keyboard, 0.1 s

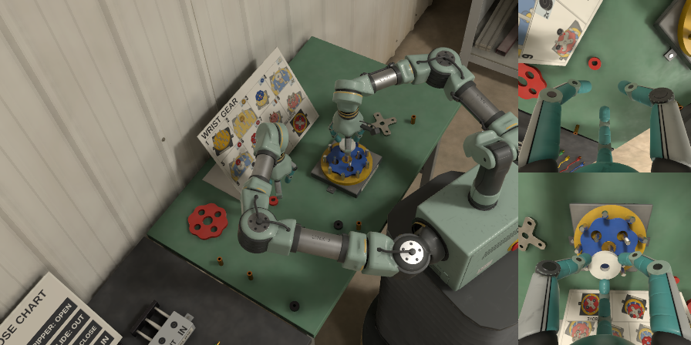R 109 1551 1144, 0 100 1, -90 1 -44, 45, tips 0 -30 146, 27 15 146, -27 15 146. L -107 1551 1004, 0 100 0, 84 0 55, 46, tips 0 31 146, 27 -15 146, -27 -15 146. Base. Camera 1676, -9 82 56, 99 11 0

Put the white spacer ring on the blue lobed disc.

R> f1 s1 x15
